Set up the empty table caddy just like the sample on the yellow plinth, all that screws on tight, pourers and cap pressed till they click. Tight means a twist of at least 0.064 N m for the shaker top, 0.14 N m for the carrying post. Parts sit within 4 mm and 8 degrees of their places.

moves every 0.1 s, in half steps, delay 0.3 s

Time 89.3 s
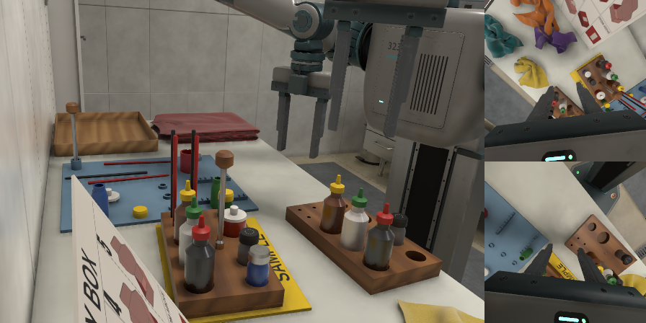C520 R531573474501600499585499447065e474483538 L540535382499600500402499520057e624468365

R378520608e511550677
R376520608e522552670
R378520608e531554659
R376520608e539552646
R376520608e545548632
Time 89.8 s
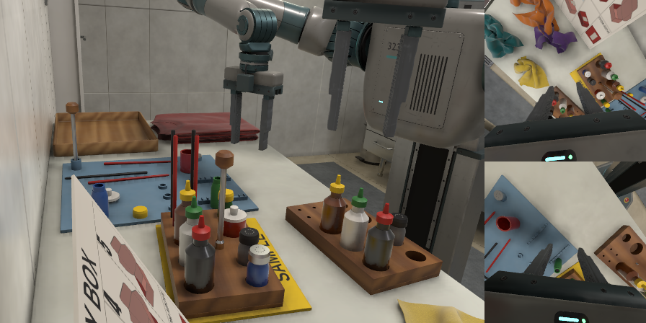C520 R505577496501600499585499447065e473493576 L539535383499600500402499520057e624469365

R385522601
R399524589
R421530569
R448534546
R471530525
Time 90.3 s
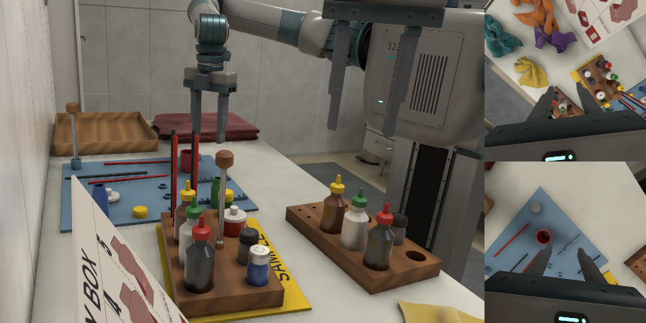C520 R481582517501600499585499447065e482503603 L539535383499600500402499520057e624468365

R489520511
hold
R500500500
hold
hold
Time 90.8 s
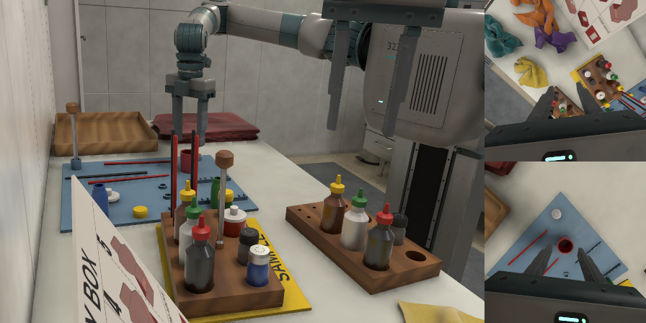C520 R472588525501600500585499447065e485507608 L539535383500600500402500520057e624469365

hold
hold
hold
hold
R504496497
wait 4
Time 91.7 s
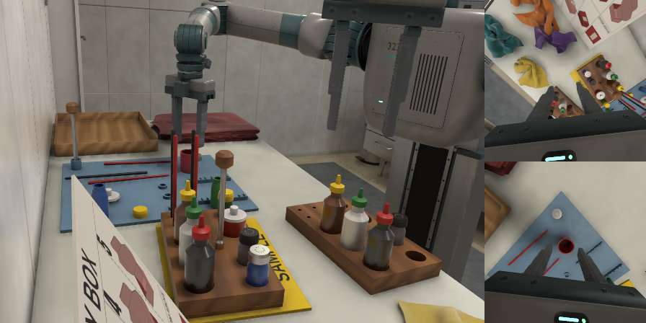C520 R472588525500600500585500447065e484507608 L539535383500600500402500520057e623468365

R506512501
R508526501
R508540501
R506546501
R504544500e493506489
R504540500
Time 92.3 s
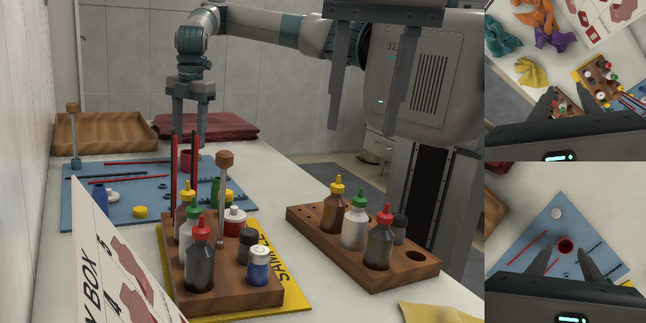C520 R472591525500600500585500447065e484508607 L539535383500600500402500520057e623468365

R502526500
hold
hold
R502498500500500500460
R502498500500500500460
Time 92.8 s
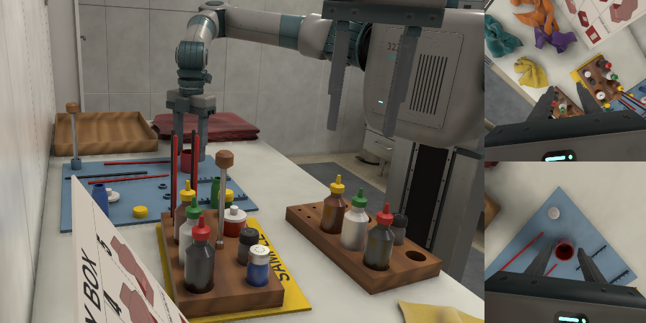C520 R473599525500600500585500447065e483509606 L539535383500600500402500520057e624469365

R502498498500500500460
R502498498500500500490
R502498500500500500490
R502498500500500500490
hold
hold
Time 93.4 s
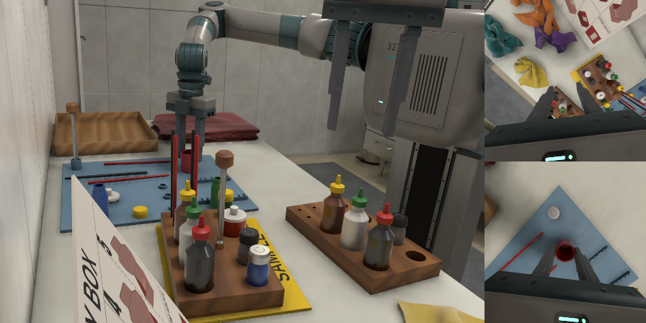C520 R473599525500600500585500447046e483510606 L539535383500600500402500520057e624469365

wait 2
R504480500
R506464497
R517448490
R533442478 L504498500
R564450457
R590462436e468466434
R614474419e457462404
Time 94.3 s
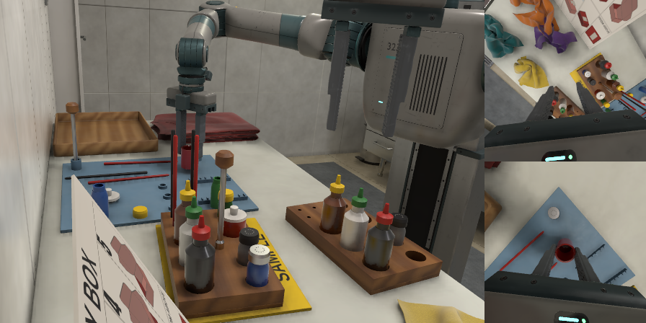C520 R474594524500600500585500447046e483508606 L539535383500600500402500520057e624469365

R628480411e452460379
R636484408e452460359
R638486406
R640488406
R640490406
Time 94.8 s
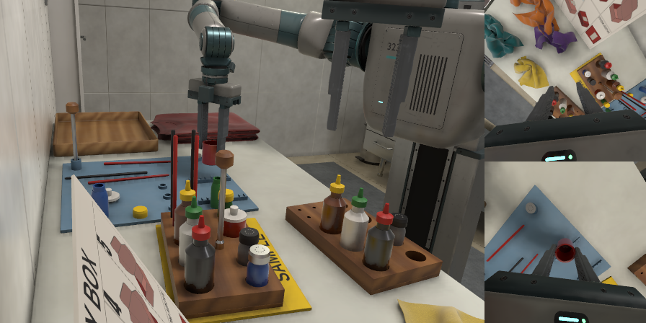C520 R493587510500600500585501447046e475500588 L539535383500600500402500520057e623468365

R640490404e486472301
R640490404e503470291
R638490406e521474289
R638490404e537482291
R638492406e553486297
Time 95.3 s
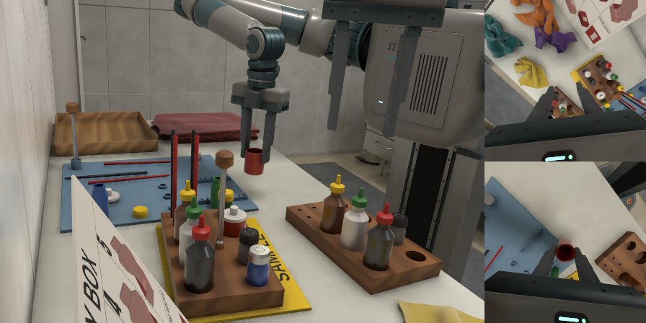C520 R520585490500600500585500447046e470494549 L539535383500600500402500520057e624468365

R638492404498500500500
R640494406
R636496408
R623502418e584506357
R601508432e574510388
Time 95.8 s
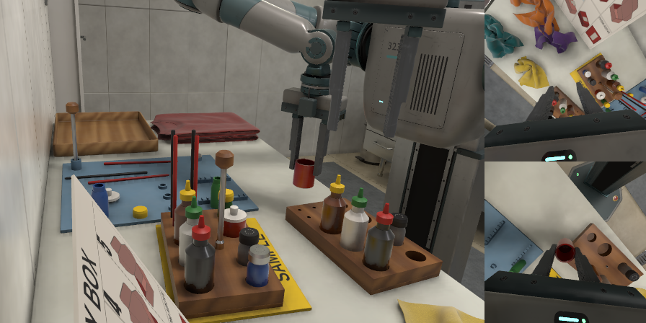C520 R548584471499600501585501447046e481490507 L540535382500600500402500520057e624468365

R570520454e551518424
R544526473e532526451
R522524488e511522477
hold
hold
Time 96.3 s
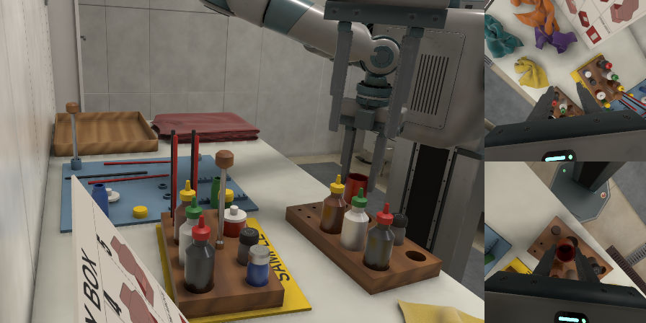C520 R569586456499600501585501447046e495492484 L540535382499600500402499520057e624468365

hold
hold
hold
hold
R498498504
R497498506
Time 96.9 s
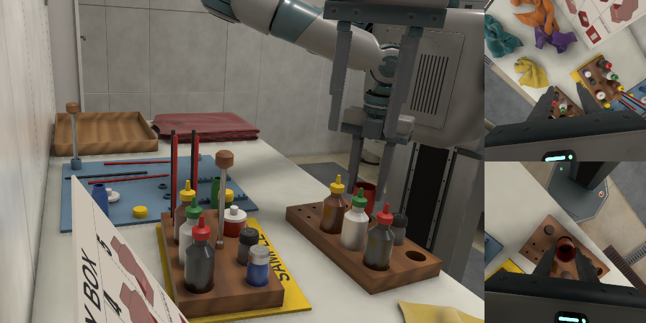C520 R571588455500600500585500447046e496493482 L540535382499600500402499520057e624468365

hold
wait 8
R502512500
R504524500
R504532500
R502534502
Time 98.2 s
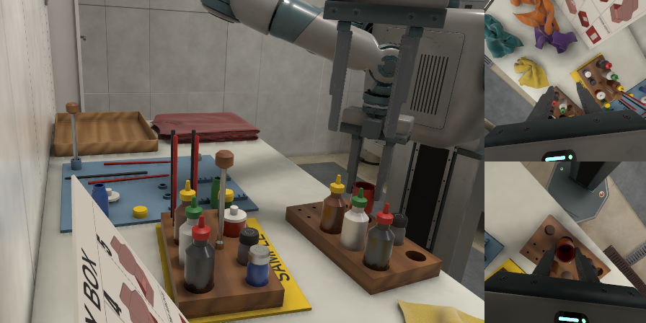C520 R570588455500600500585500447046e496493483 L540535382499600500402499520057e624468365

R502534502498500500500
R502532502
R502530502
R500526502
R500516502
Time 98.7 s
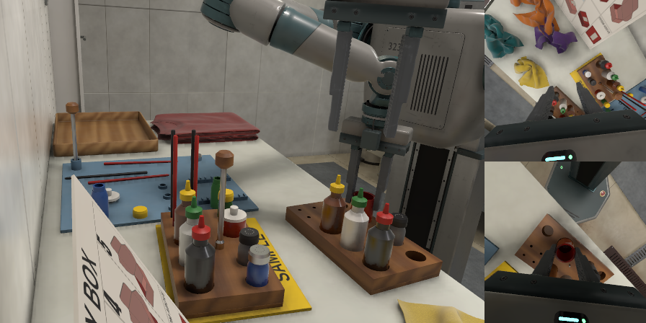C520 R571595455500600500585500447046e496499481 L540535382499600500402499520057e624468365

hold
hold
hold
R502502502500500500514
R502502502500500500513
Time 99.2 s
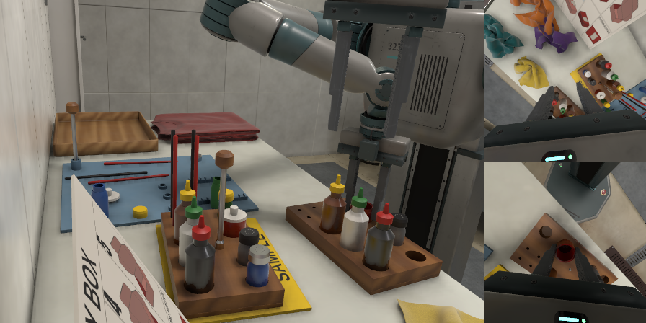C520 R571599455500600499585500447046e496502480 L540535382499600500402499520057e624468365

hold
hold
R500488504
R500472504
R498446504e498454514
R494418503
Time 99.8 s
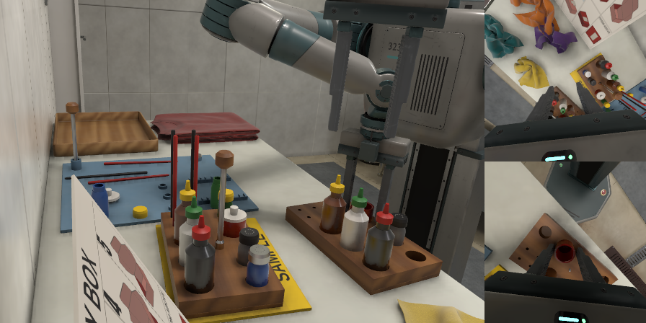C520 R571599455500600500585500447059e496502480 L540535382499600500402499520057e624468365

R473404505
R444406509
R412418516500500500474
R381428518
R360442522
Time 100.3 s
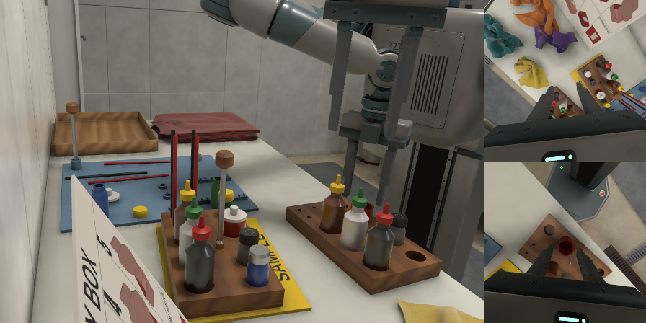C520 R569586455500600499585500447059e493490487 L540535382499600500402499520057e624468365

R348462522
R340482523e439510642
R338496523
R336502525
R336504525
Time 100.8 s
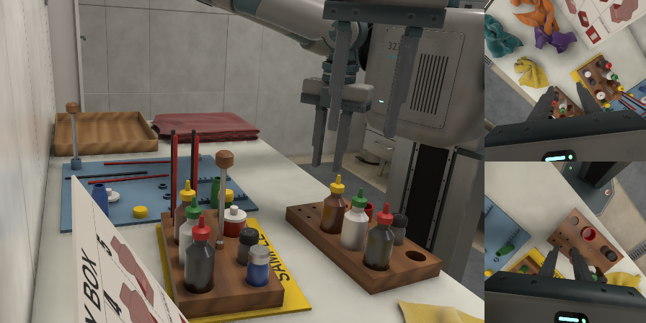C520 R543574458500600499585499447033e479487514 L540535382499600500402499520057e624468365

R334506524
R334506524502500502500e481524592
R336506523
R336506523
R336506523500500502500
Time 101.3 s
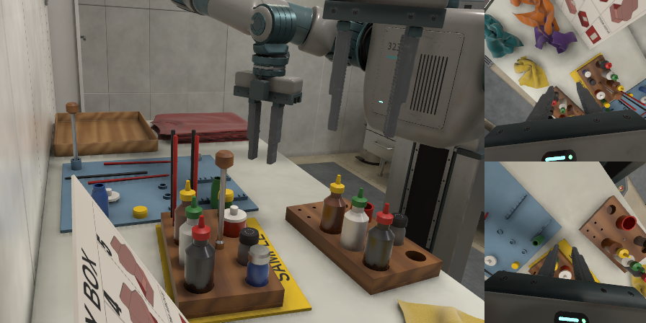C520 R509575462501600499585499447033e471492539 L540535383499600500402499520057e624468365

R336506521
R336512521
R338522521
R341534519500500502500e496530503
R345544520
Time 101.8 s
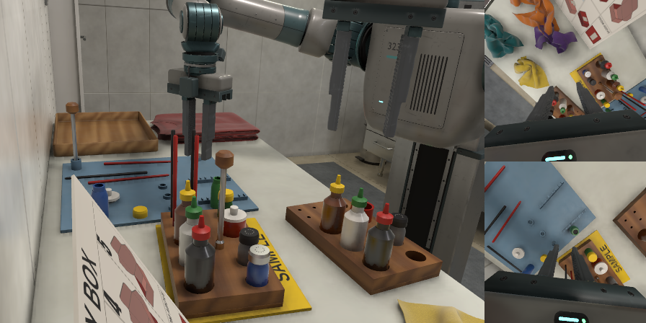C520 R476576467501600500585499447033e469497552 L539535383499600500402499520057e624468365

R355552517
R369556515
R398556512
R433552508
R466542502
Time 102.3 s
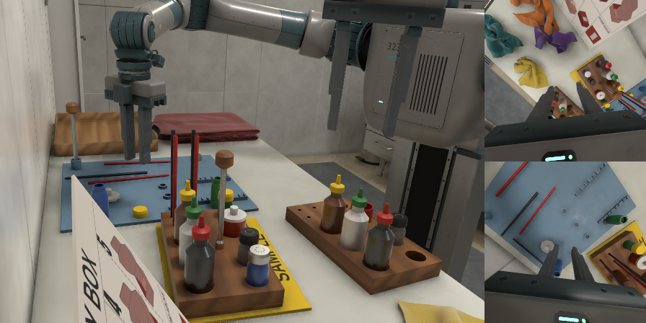C520 R444584471502600500585499447033e468505551 L539535383499600500402499520057e624468365

R486524498
hold
hold
hold
hold
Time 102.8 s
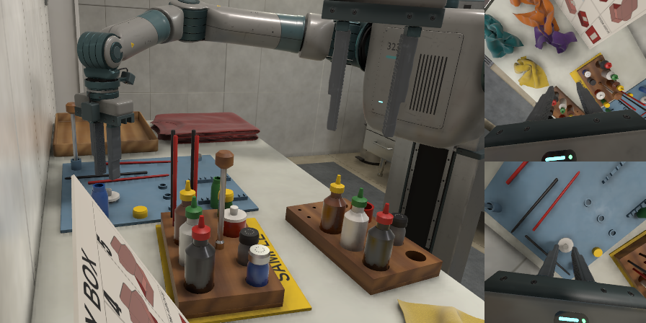C520 R432594473501600500585499447033e468510549 L539535383500600500402499520057e624468365

hold
hold
hold
hold
R504496498
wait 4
R504508498
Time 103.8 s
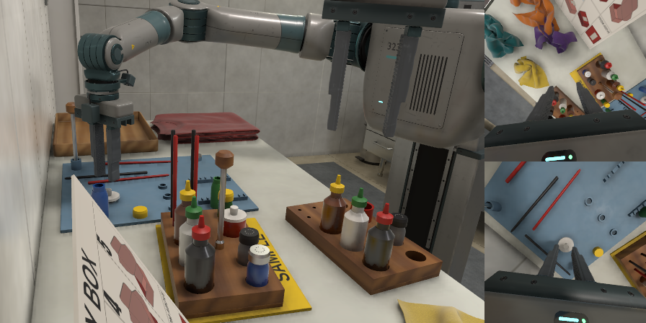C520 R432594472500600500585500447033e468510548 L539535383500600500402499520057e624468365

R506522497
R506536497
R504544498
R504544500
R504536502
R504524500
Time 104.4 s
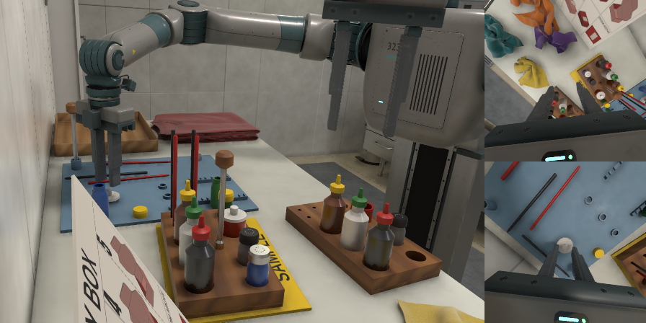C520 R433598471500600500585500447033e468512547 L539535383499600500402499520057e624468365

hold
R502502500
R502498502500500500467
hold
hold
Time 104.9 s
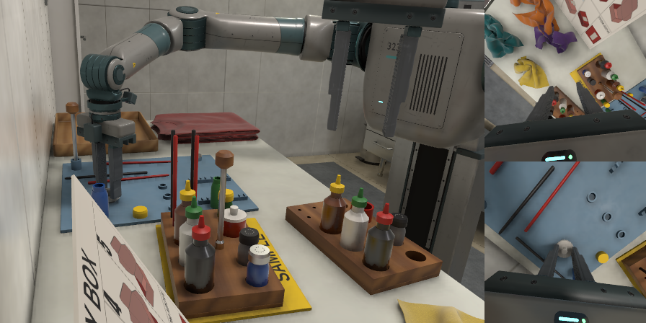C520 R433604471500600500585500447033e468515547 L539535383500600500402499520057e624468365

hold
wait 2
R502482500
R506464501
R518444498
R539432497
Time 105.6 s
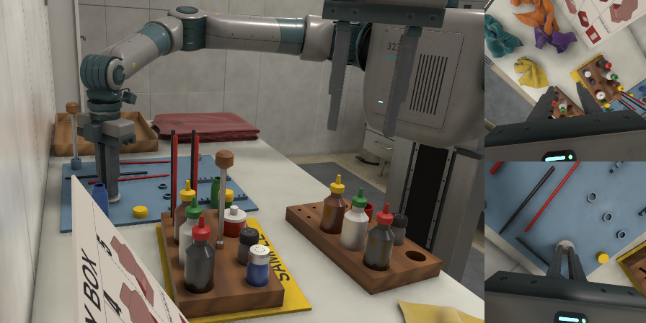C520 R433603472500600500585500447014e468515547 L539535383500600500402499520057e624468365

R573430495e502456514
R606434493
R632438490
R644440489
R650442490
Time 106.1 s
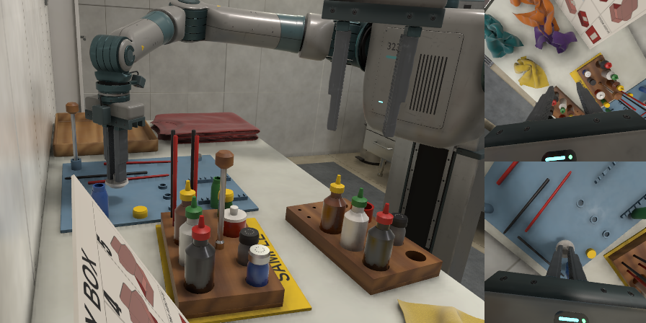C520 R442591471499600500585500447014e468507551 L539535383500600500402500520057e624468365

R654442490
R656450489e507460479
R659458487
R661472487
R663482487
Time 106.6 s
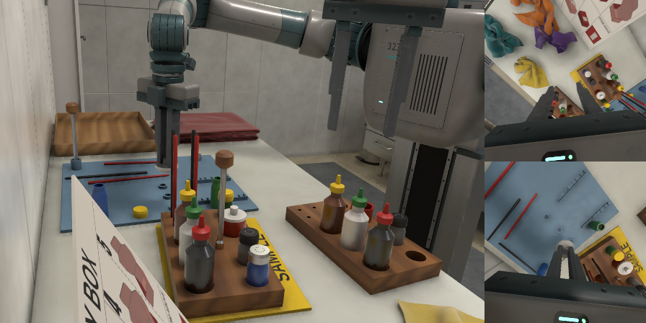C520 R472580468499600499585500447014e469499553 L539535383500600500402500520057e624468365

R665488488
R665490488
R665490488e517474407
R665490487e525470394
R665490487
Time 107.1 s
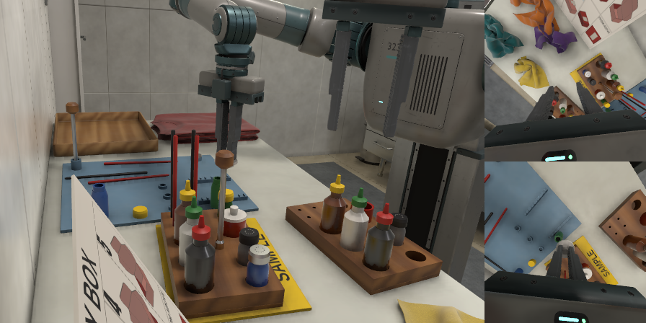C520 R504576465500600500585500447014e471493542 L539535383500600500402500520057e624468365

R665490487
R664490489
R664490489
R663490487e575470360
R658492489500500500500e583472361
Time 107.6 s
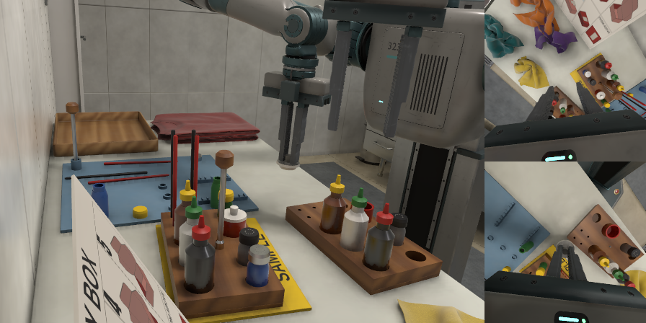C520 R537574462500600500585500447014e477486519 L540535382500600500402500520057e624468365

R640498491e583480375
R618506494e571494398
R581520496e549510427
R551528498e530520451
R524524501
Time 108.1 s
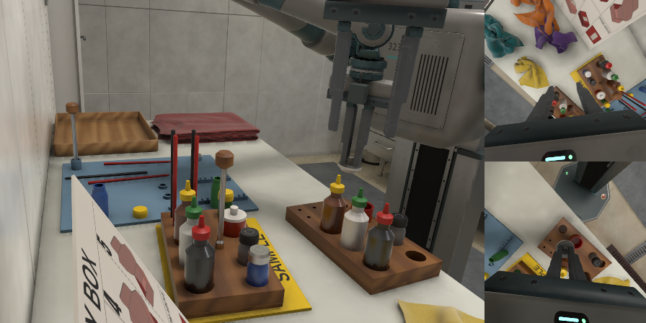C520 R567573460499600500585501447014e494481491 L540535382499600500402499520057e624468365

hold
hold
hold
hold
hold
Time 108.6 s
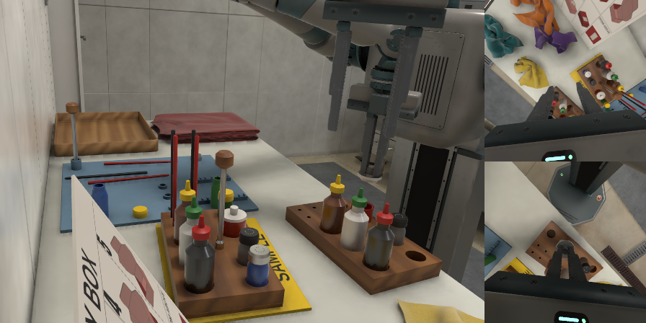C520 R573577459500600500585500447014e498483485 L540535382499600500402499520057e623468365

hold
R498500504
hold
hold
hold
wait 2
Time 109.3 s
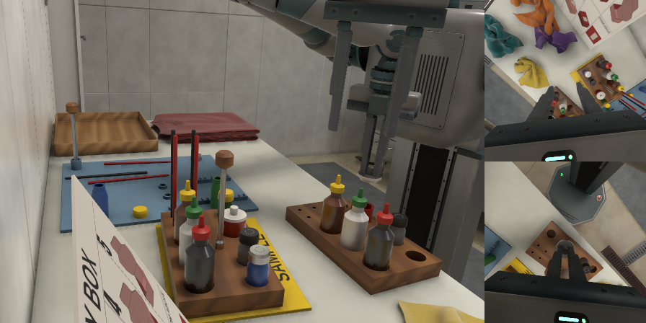C520 R573577459500600500585500447014e498483485 L540535382499600500402499520057e624468365

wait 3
R497508496
R493520487
R490540481
R490556479
R494560485
R497554494
R500542500
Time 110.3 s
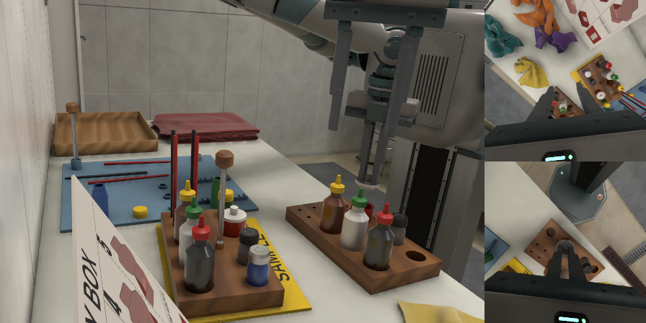C520 R572583456500600500585500447014e497488484 L540535382499600500402499520057e624468365

R500530502
R500518502
hold
hold
hold
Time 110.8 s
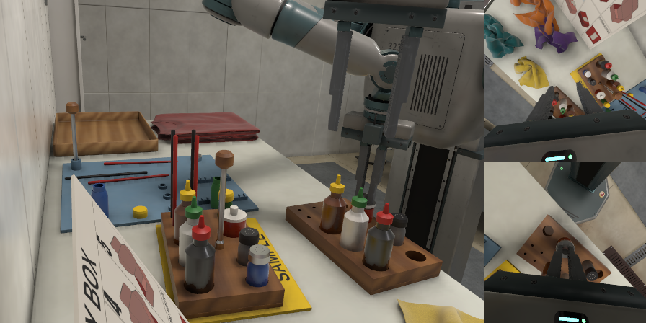C520 R571592455500600500585500447014e497495481 L540535382499600500402499520057e624468365

R502500504500500500514
R502500504500500500512
hold
hold
R500490502
R500472502
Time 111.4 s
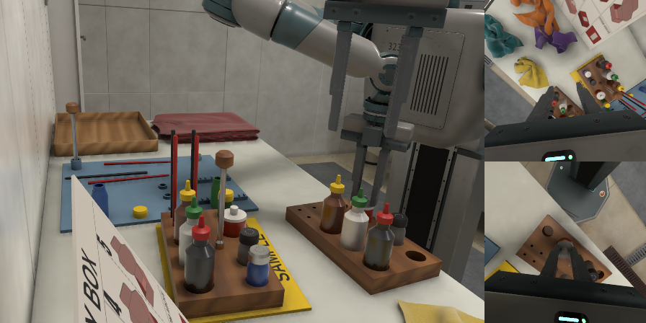C520 R571592455500600500585500447026e497495481 L540535382499600500402499520057e624468365

R492448501500498500500e491460523
R477424503500496500500e483444542
R447410504500492500500e463438572
R413404504500488500500
R383414504500482500522
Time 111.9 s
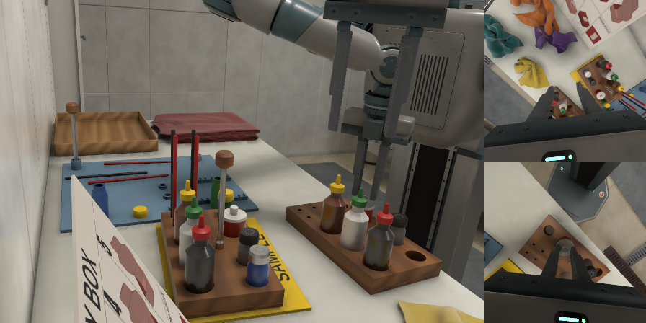C520 R570585455500600500585500448026e496490484 L540535382499600500402499520057e624468365

R363432504500480500500
R350458504500478500500
R340484505502476500500
R334504504502476500500e442538616
R332516504502474500500e451542607
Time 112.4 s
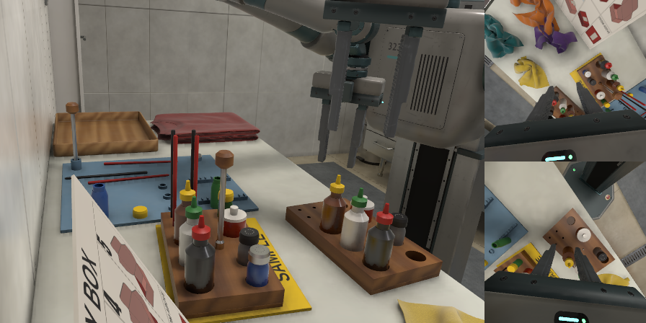C520 R547570455500600499591500458048e483483507 L540535382499600500402499520057e624468365

R332522504500474502500e460544596
R330524504500474502500e468544585
R330526504500474502500e473544575
R330526504500474502500e478544562
R332526504500476502500e484540548
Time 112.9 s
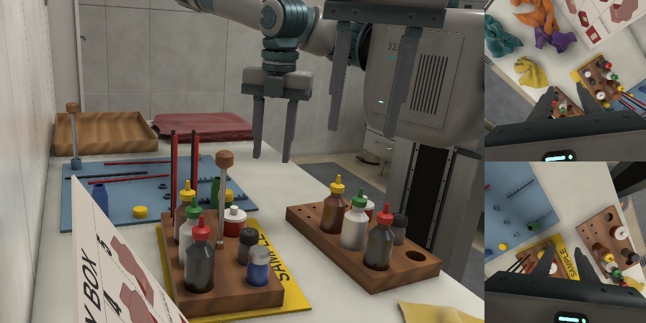C520 R513572455501600500597499475048e473491529 L540535382499600500402499520057e624468365

R333526502500476502500e488538535
R335530502498476502500e491536521
R341536501498476502500
R357554501500478504500
R379578500500480504500
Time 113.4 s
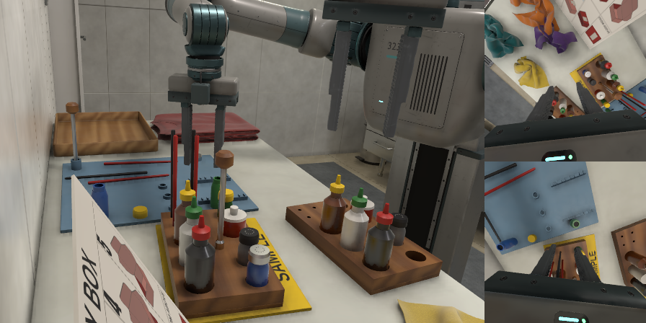C520 R479578456501600500600499492048e470499539 L539535383499600500402499520057e624468365

R409588501500486504500
R444582499
R472558499
R490532497
R500514498500498502500
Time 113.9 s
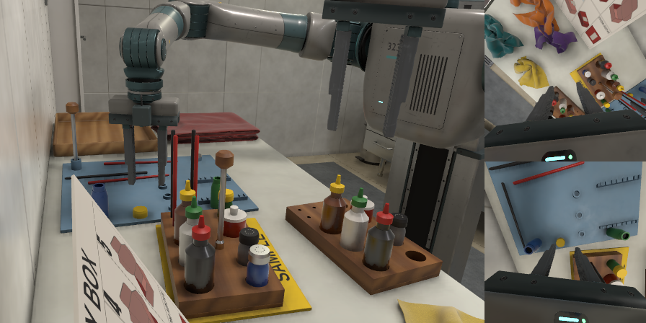C520 R455592456501600501600499504048e469509539 L539535383499600500402499520057e624468365

hold
R502500500
hold
hold
hold
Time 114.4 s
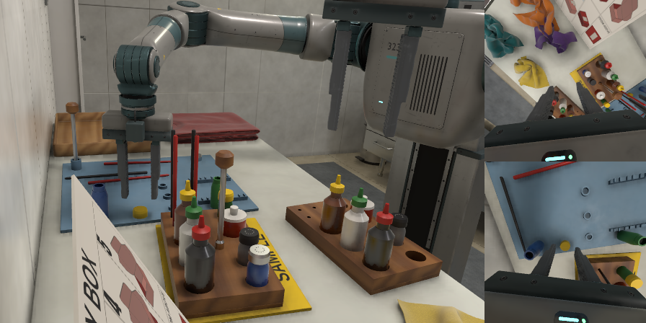C520 R454597456500600500600500505048e469512538 L539535383499600500402499520057e624468365

hold
hold
R504496500
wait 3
R502510500
R502522500
R502538502
R502544502
R502544502
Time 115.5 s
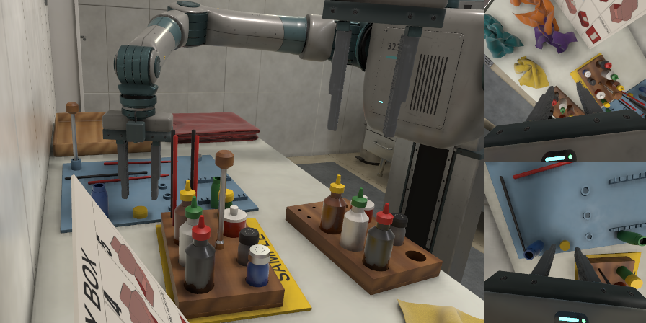C520 R454598456500600500600500505048e469512538 L540535383499600500402499520057e624468365

R502536502
R502522500
hold
R502502500
R502500502498500500460
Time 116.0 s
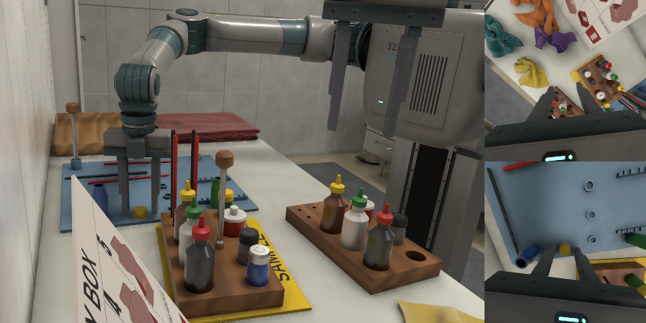C520 R454606456500600501600500505048e469517537 L539535383499600500402499520057e624468365

R502498502498500500460
R502498502500500500460
R502498500500500500490
R502498500500500500490
R502498500500500500490
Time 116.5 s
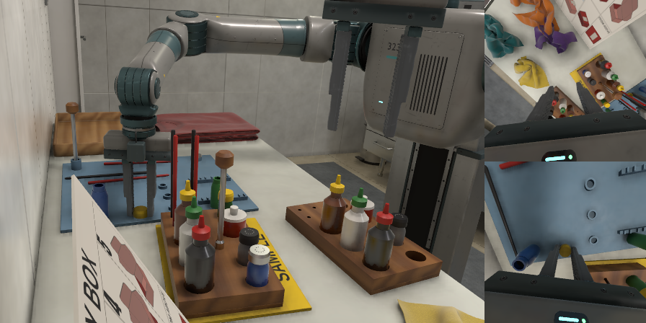C520 R454607456500600500600500505030e469517537 L539535383499600500402499520057e624468365

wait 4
R502482502
R506464503
R517440508e499466508
R534426518e499452522
R563418532e499446538
